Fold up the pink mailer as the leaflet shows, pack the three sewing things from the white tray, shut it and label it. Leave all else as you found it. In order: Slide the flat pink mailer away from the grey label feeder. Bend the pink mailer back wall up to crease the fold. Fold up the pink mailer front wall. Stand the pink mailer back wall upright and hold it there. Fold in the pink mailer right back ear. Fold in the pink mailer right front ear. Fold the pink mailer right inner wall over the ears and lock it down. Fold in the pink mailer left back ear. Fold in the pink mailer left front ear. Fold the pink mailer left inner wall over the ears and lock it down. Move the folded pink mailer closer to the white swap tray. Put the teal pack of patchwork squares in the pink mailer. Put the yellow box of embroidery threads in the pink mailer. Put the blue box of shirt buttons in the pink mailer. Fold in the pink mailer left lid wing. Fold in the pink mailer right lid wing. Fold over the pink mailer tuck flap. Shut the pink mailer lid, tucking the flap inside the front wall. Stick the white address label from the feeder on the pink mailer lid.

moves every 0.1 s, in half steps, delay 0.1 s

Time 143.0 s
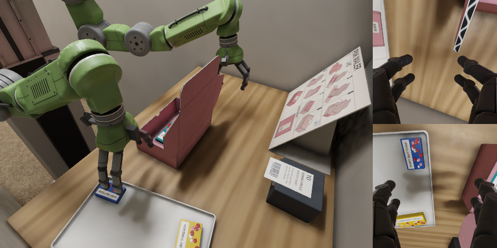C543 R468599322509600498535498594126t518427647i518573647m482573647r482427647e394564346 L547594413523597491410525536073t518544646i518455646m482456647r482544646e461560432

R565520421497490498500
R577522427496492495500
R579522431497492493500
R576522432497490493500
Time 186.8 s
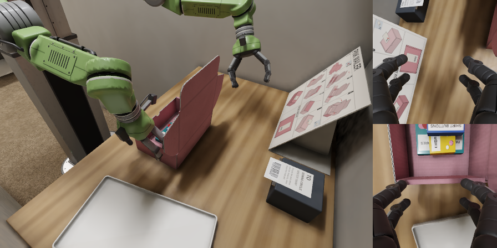C543 R475606346514597521585499448087t518447646i518550646m482552646r482447647e401534373 L559583401517579441413540528090t518553647i518447646m482447647r482553646e475526462

Ri500503501
Ri500504501
Rt500500501
Ri500505501
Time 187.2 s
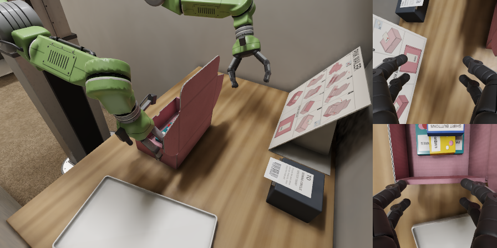C543 R475606346514597522586499448087t519447647i518550646m482552646r482447647e401534373 L559583401517579441413540528090t518553647i518447646m482447647r482553646e476526462

Ri500506501
Ri500507501 L500500500
hold
Ri500508500
hold
Ri500509500
L491500489t500492500i500505500m500505500r500494500
Ri500509500 L477502471499500502500
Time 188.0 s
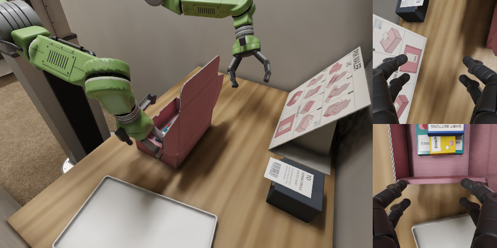C543 R475606346514597522586499448087t519447647i518551647m482552646r482447647e401534373 L559583401517579441413540528090t518553647i518447646m482447647r482553646e476526462

Ri500510500 L461504472495500504500t500494500i500505500m500505500
L447506494493502507500t500499500i500505500m500505500r500494500
Ri500511499 L439508513489504512500i500505500m500505500r500495500
Rt499500500 L437508519488504516500i500505500m500505500r500495500
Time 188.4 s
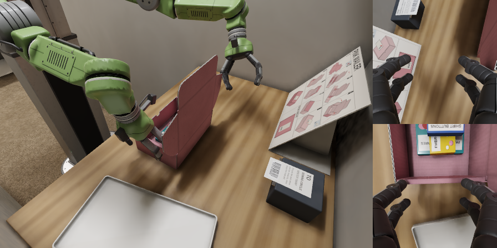C543 R474606346514597522585499448089t519447647i518552647m482552646r482447647e401534373 L549584399513576437411537527075t518546647i518454646m482454647r482545646e468532463

L435512515488504516500t500498500i500505500m500505500r500495500
L432512505488506516500t500497500i500505500m500505500r500495500
Ri500506500 L431512493488506516500t500495500i500505500m500505500r500495500
Ri500505500 L436508479490508517500t500495500i500505500m500505500r500495500
